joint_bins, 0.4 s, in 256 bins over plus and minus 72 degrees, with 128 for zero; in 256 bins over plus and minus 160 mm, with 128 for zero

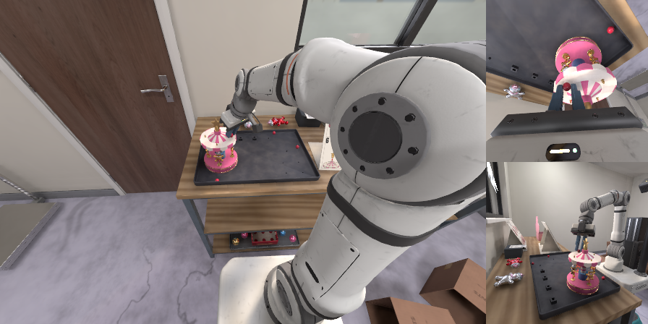R joints -16 1 110 14 46 -33, 523 174 159, 34 28 -90, -65 76 0, 15. Torso joints 334. Base. Camera 5 147 518, 71 -3 -71, -4 -100 0

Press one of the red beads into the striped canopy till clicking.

128 128 128 128 128 128 69 128 128 128 128
